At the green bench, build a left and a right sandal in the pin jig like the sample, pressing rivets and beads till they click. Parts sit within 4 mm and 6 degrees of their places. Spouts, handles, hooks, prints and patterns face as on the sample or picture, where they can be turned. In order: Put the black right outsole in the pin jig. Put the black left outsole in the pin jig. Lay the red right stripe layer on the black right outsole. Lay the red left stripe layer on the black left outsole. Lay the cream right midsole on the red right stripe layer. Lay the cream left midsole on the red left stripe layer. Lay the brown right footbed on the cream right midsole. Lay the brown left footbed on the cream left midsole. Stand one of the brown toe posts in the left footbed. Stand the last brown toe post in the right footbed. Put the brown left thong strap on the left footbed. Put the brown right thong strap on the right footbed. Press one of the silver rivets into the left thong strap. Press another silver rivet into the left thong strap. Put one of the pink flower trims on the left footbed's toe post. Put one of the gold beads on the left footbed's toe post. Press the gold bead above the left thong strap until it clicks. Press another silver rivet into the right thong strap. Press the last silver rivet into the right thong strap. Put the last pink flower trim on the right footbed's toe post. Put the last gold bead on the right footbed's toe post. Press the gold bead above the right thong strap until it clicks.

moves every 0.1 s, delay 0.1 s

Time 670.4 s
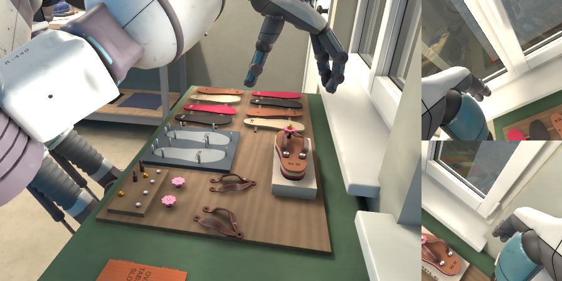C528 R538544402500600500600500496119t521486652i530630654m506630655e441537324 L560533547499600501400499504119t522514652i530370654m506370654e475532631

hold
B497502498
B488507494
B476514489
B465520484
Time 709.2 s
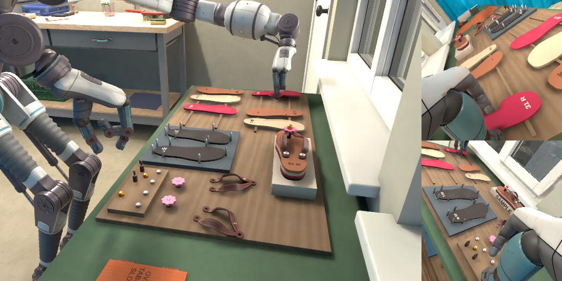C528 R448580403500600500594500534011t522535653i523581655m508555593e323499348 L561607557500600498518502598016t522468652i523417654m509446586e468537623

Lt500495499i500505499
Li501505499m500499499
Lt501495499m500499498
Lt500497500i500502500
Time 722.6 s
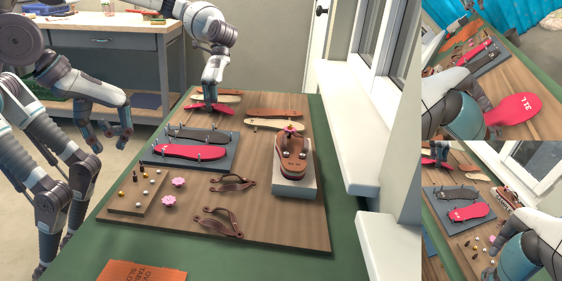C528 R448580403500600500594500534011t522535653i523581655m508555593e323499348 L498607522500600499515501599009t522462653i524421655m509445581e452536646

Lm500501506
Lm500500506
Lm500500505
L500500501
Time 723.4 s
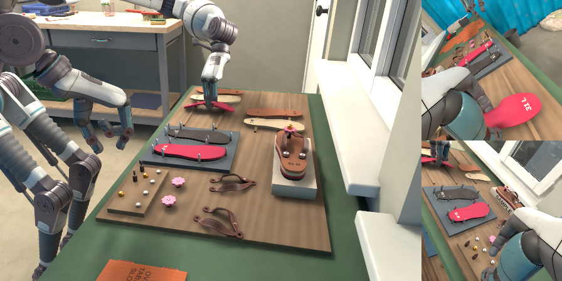C528 R448580403500600500594500534011t522535653i523581655m508555593e323499348 L498602522500600499515501599012t522465653i524420655m508446591e453535646

L498470482
L496472469e518493481
L493481457500501501500e523497471
L492490450e525503463
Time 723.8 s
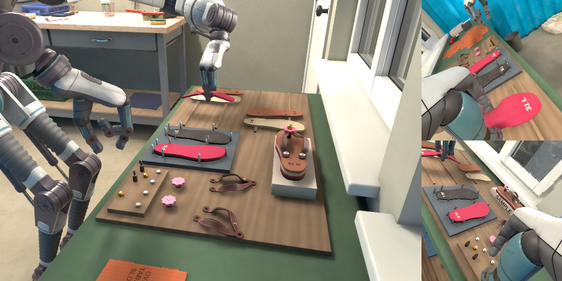C528 R448580403500600500594500534011t522535653i523581655m508555593e323499348 L497592513500600499515501599013t522466653i524420655m509446591e456533643

L492497446500501500500e525507458
L491500446501501499500e524507456
L491500446e522506455
L492499447500501500500e519506455
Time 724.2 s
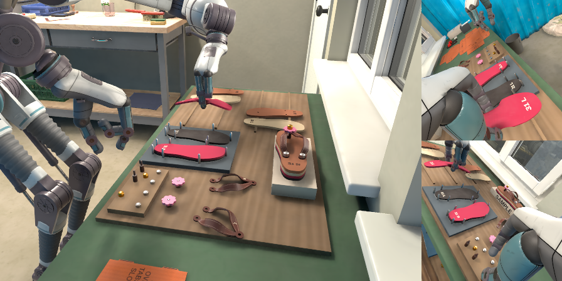C528 R448580403500600500594500534011t522535653i523581655m508555593e323499348 L494591491500600500516500599013t522466653i524420655m509446591e467534626

L493500452e516505458
L493501459
L495501470
L497499480499501499500
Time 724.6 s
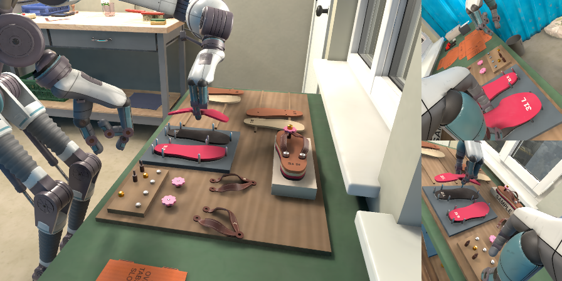C528 R448580403500600500594500534011t522535653i523581655m508555593e323499348 L491591472499600500517500599013t522466653i524420655m509446591e475536609

L499499491
L499499497
hold
L500500500
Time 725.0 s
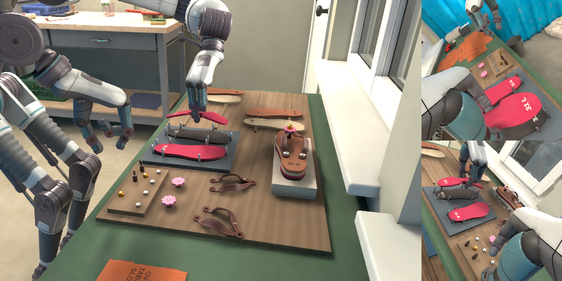C528 R448580403500600500594500534011t522535653i523581655m508555593e323499348 L491591468500600500518500598013t522466653i524420655m509446591e476537604

L500501500
L500505500500499500500
L500509500
L500512500
L500512500
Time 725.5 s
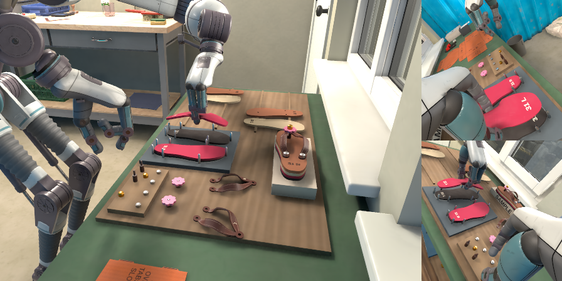C528 R448580403500600500594500534011t522535653i523581655m508555593e323499348 L491593468500600500517500599013t522466653i524420655m509446591e475539604

L500512500
L500511500
L500511500
L500512500e499502499
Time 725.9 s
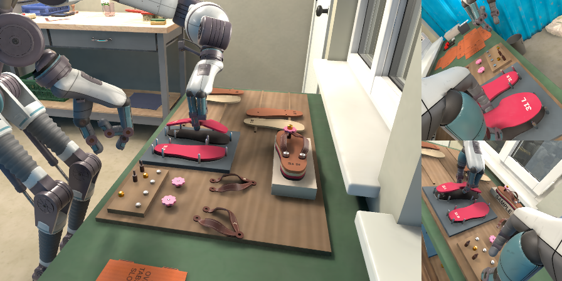C528 R448580403500600500594500534011t522535653i523581655m508555593e323499348 L491597468500600500517500599013t522466653i524420655m509446591e475541604

L500512500
L501510500
L500506500
L500502500
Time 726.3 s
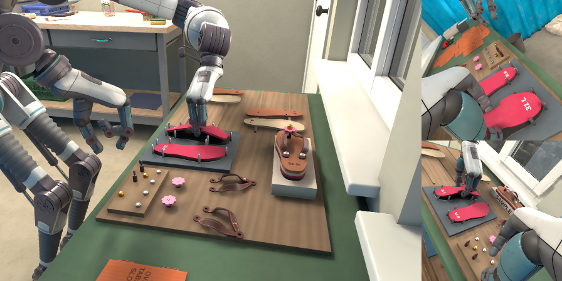C528 R448580403500600500594500534011t522535653i523581655m508555593e323499348 L491602468500600500517500599013t522466653i524420655m509446591e474542603

hold
hold
hold
Li500501500
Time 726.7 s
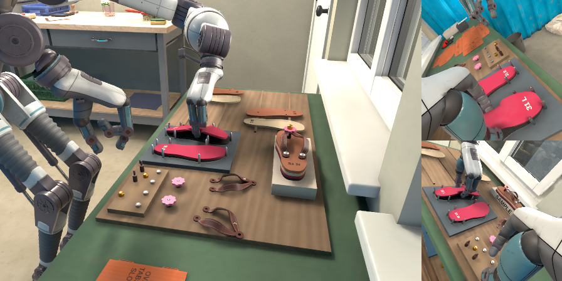C528 R448580403500600500594500534011t522535653i523581655m508555593e323499348 L491602468500600500517500599012t522465653i524420655m509446591e474542603

Lt500501500i500499500
hold
Lt500502500i500498500
Lt500502500
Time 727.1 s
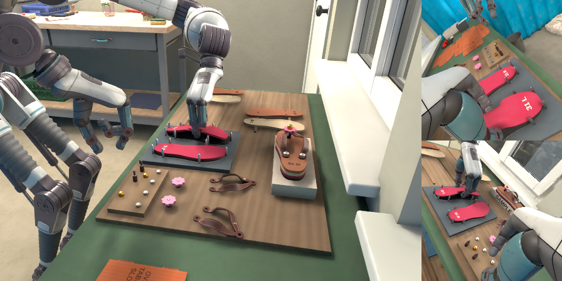C528 R448580403500600500594500534011t522535653i523581655m508555593e323499348 L491602468500600500517500599014t522466653i524418655m509446591e474542603

Lt500507500i499495500
Lt500511500i498490500m500500501
Lt500516500i498486499
Lt500512500i498484499
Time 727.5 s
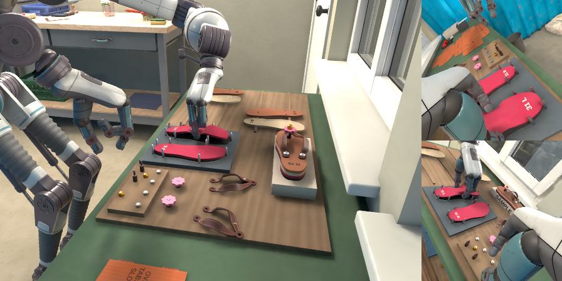C528 R448580403500600500594500534011t522535653i523581655m508555593e323499348 L491603468500600500517500599026t522474653i522410655m509446592e474542603

Lt500509500i499484499m500500501
Lt500506500i500491500
Li501499500
hold
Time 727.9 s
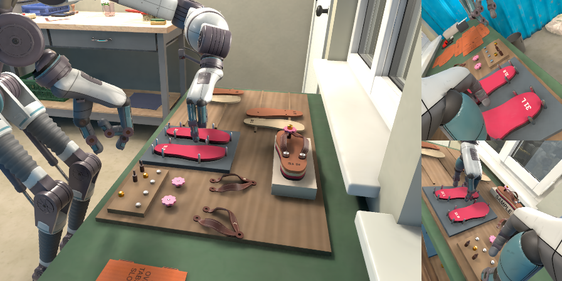C528 R448580403500600500594500534011t522535653i523581655m508555593e323499348 L491603468500600500517500599046t522486653i521393654m509446593e474542604

Li500503501
hold
Li500501500
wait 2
L500493501
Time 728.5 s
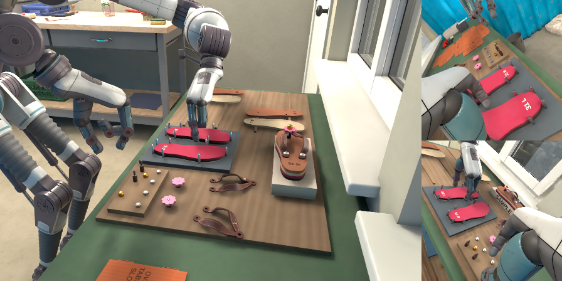C528 R448580403500600500594500534011t522535653i523581655m508555593e323499348 L491603468500600500517500599045t522487653i522397654m509446593e474542604

L501486504
L503481515
L504482527t500501500
L507487540e492488535
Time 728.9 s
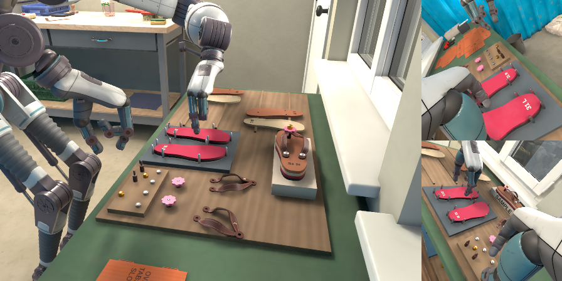C528 R448580403500600500594500534011t522535653i523581655m508555593e323499348 L491597472500600500517500599046t522487653i522397654m509446593e474540606

L509492547e488489540
L509497551e484491542
L509499551e482493541
L509501552e481493539
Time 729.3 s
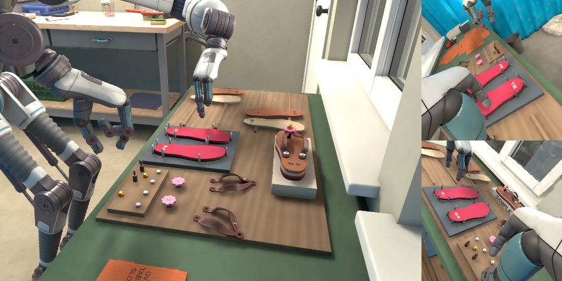C528 R448580403500600500594500534011t522535653i523581655m508555593e323499348 L495594494501600499517501599046t522488653i522397654m509446593e467535626

L510501552e480493537
L510500551501500500500e479492536
L509500551e478491534
L509500551e478491532
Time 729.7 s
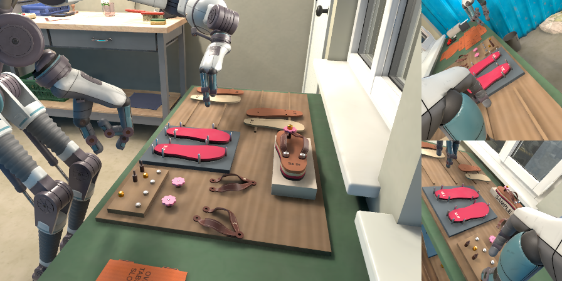C528 R448580403500600500594500534011t522535653i523581655m508555593e323499348 L498594513501600499517500599046t522488653i522397654m509446593e460533638

L509500551e477490531
L509504550e478492528
L509505547e479492525
L507510539501501500500
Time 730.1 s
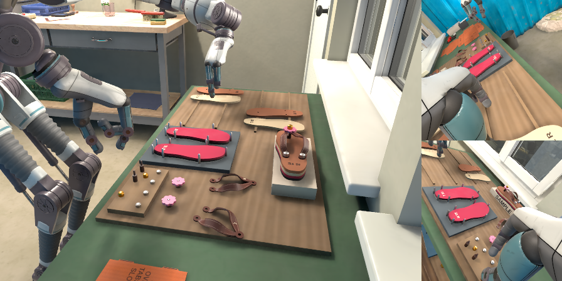C528 R448580403500600500594500534011t522535653i523581655m508555593e323499348 L501595536500600499517501599046t522488653i522397654m509446593e447529654

L506513530
L503516518
L502514508
L500509501
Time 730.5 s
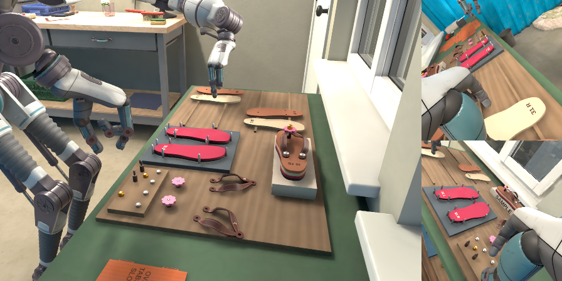C528 R448580403500600500594500534011t522535653i523581655m508555593e323499348 L503600545501600500518500598046t522488653i522397654m509446593e443529658

hold
hold
hold
L500505500
L500511500
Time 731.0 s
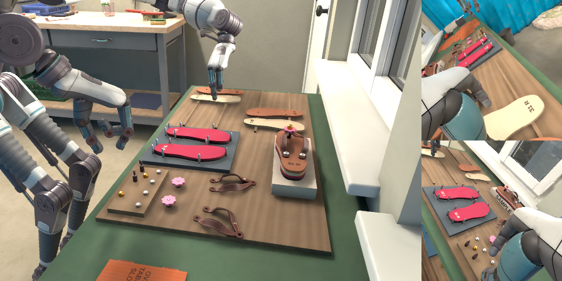C528 R448580403500600500594500534011t522535653i523581655m508555593e323499348 L503602545501600500518500598046t522488653i522397654m509446593e443530657

L500515500
L501513500
L500511501t500498500i500504500
Lt500495500i500506500
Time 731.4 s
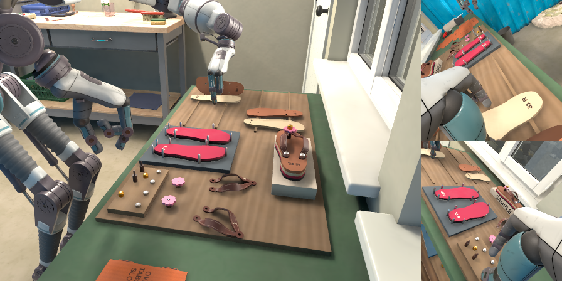C528 R448580403500600500594500534011t522535653i523581655m508555593e323499348 L503606545501600501518499598045t522486653i522397654m509446593e443531657

hold
Lt500496500i500505500
L500501500t500496500i500505500
hold
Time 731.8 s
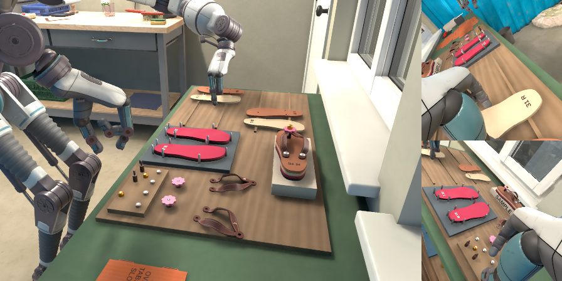C528 R448580403500600500594500534011t522535653i523581655m508555593e323499348 L503607545501600500518500598039t522483653i521402654m509446593e443532657

Lt500499500i500501500
Lt500496500i501503500m500500497
Lm500501496
Li501504500
Lm500500496
hold
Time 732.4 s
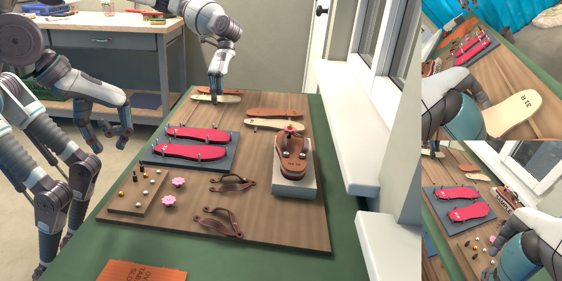C528 R448580403500600500594500534011t522535653i523581655m508555593e323499348 L503607545501600500518500598038t522483653i522402654m509447588e443532657

hold
L500495500i500504500m500499497
L500489499
L499480495e503491500
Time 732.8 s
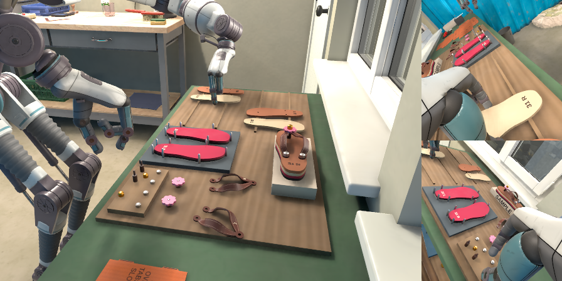C528 R448580403500600500594500534011t522535653i523581655m508555593e323499348 L503605545501600500518500598039t522483654i521402655m509445585e443531657

L497475489e506491497
L496476474e512495490
L493483460e519502481
L491490450e524506473
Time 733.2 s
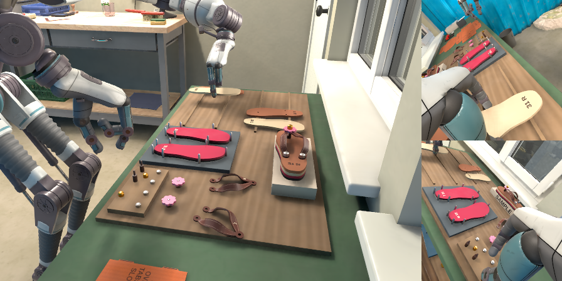C528 R448580403500600500594500534011t522535653i523581655m508555593e323499348 L502597538501600500518500598039t522483654i521402655m509445584e446529655

L490496447500500501500e525509469
L490499445e525509467
L490500446e524509465
L490500446e523509464
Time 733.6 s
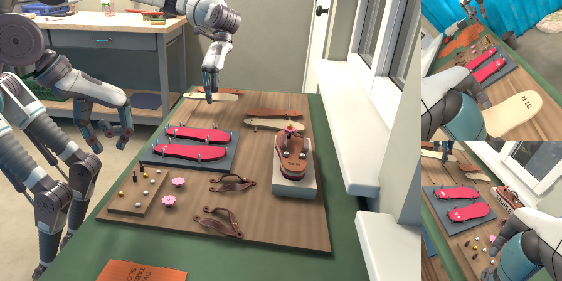C528 R448580403500600500594500534011t522535653i523581655m508555593e323499348 L498595516500600501518499598039t522483654i521402655m509445584e456532643

L490500446e522509462
L490500446e521509460
L491499446e520507459
L490500446e518508457
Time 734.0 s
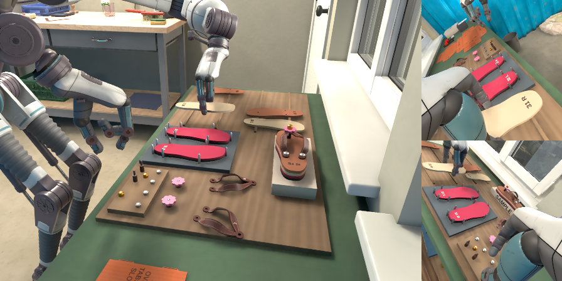C528 R448580403500600500594500534011t522535653i523581655m508555593e323499348 L494595490500600501518499598039t522483654i521402655m509445584e469536622

L490500446e517507456
L491500446e515505455
L490500446e513505454
L490499446e511504453
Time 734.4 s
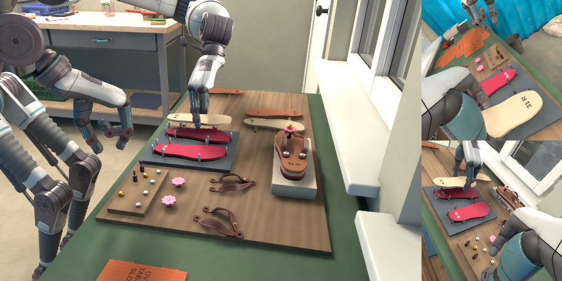C528 R448580403500600500594500534011t522535653i523581655m508555593e323499348 L491595467500600501518499598039t522483654i521402655m509445584e476538603

L490501447499500500500e510504453
L491500452
L492500459
L495499470
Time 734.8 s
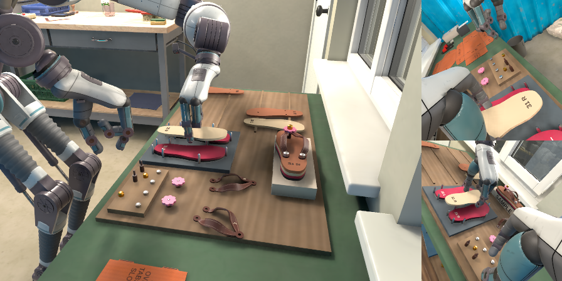C528 R448580403500600500594500534011t522535653i523581655m508555593e323499348 L487595447499600501518499598039t522483654i521402655m509445584e480540584

L497500480
L499500491
hold
L500500500
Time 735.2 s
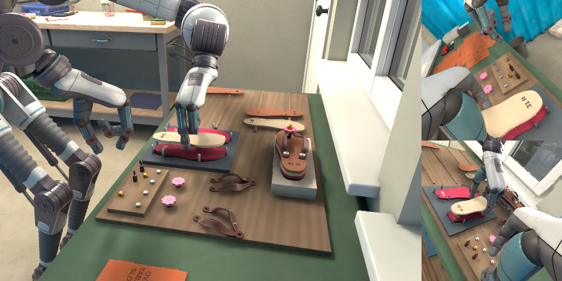C528 R448580403500600500594500534011t522535653i523581655m508555593e323499348 L487595442500600500518500598039t522483654i521402655m509445584e480540579

hold
hold
L500504500
L500509499500499500500
L499513499
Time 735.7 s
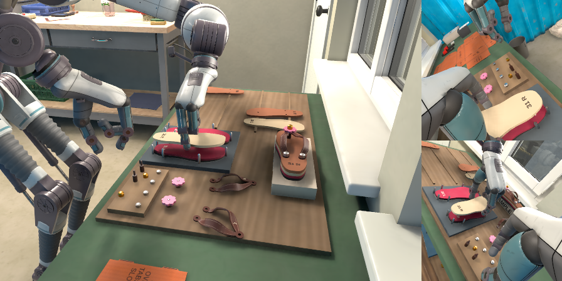C528 R448580403500600500594500534011t522535653i523581655m508555593e323499348 L487596442500600500518500598039t522483654i521402655m509445584e479542579

L499513500
L500513500e498503500
L500511500
L500507500
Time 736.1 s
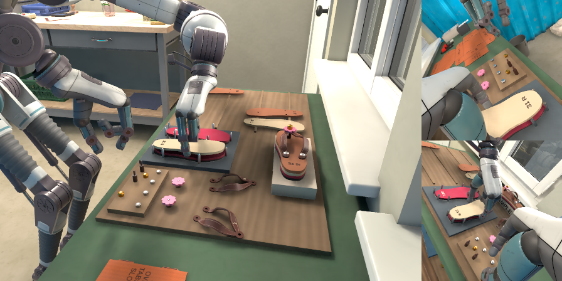C528 R448580403500600500594500534011t522535653i523581655m508555593e323499348 L486601442500600500517500599039t522483654i521402655m509445584e479543579

hold
hold
hold
Li500503500
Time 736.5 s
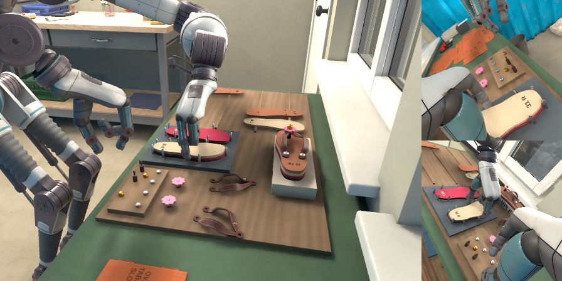C528 R448580403500600500594500534011t522535653i523581655m508555593e323499348 L486603442500600500517500599039t522483654i521402655m509445584e478544579

Lt500499500i500501500
Lt500501500i500499500
hold
Lt500501500i500499500
Lt500501500i500499500
Lt500503500i500497500
Lt500505500i500496500
Lt500503500i500496500m500500503
Lm500501506
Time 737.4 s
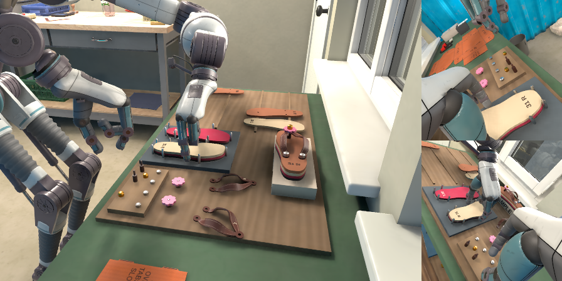C528 R448580403500600500594500534011t522535653i523581655m508555593e323499348 L487603442500600500517500599046t521488654i521397655m509445585e478544579

Lm500500507
Lm500500505
hold
hold
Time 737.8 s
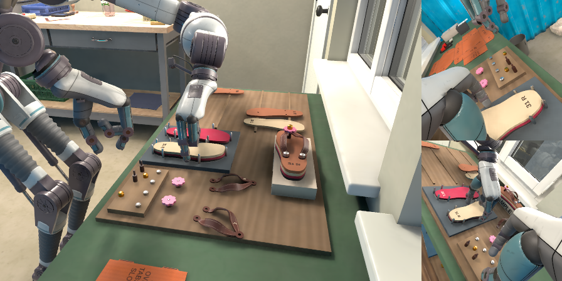C528 R448580403500600500594500534011t522535653i523581655m508555593e323499348 L487603442500600500517500599046t521488654i521396655m509446592e478544579

L501493501m500500501
L504486503
L513481509
L522482517
L533486525
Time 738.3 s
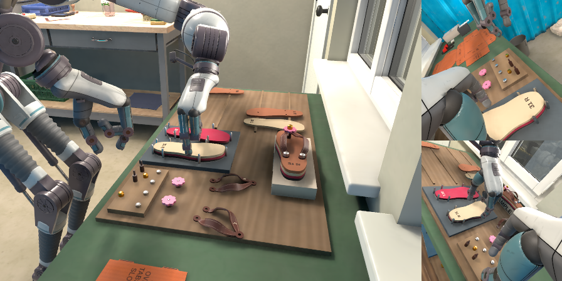C528 R448580403500600500594500534011t522535653i523581655m508555593e323499348 L489598443500600500517500599046t522488654i521396655m509446593e479542580

L539492530e501492520
L542498532e500493520
L543499532e499495518
L543500532e499497515
